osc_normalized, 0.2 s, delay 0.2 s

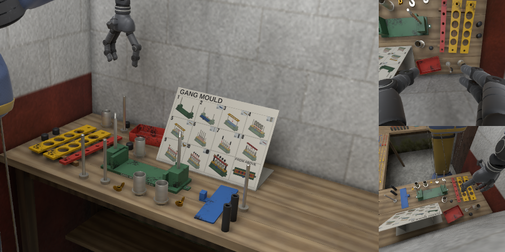R 800 30 358, 0 0 -100, 0 100 0, 95, tips 0 -65 177, 15 53 178, -15 53 178. Base. Camera -565 -1238 860, 76 52 -39, 58 -81 6

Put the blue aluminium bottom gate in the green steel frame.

[0.002, 0.000, -0.001, 0.000, 0.000, 0.000, 0.16, 0.000, 0.039, 0.000, 0.000, -0.043, 0.000, 0.000, -0.043, 0.000, 0.000, 0.000, 0.000]
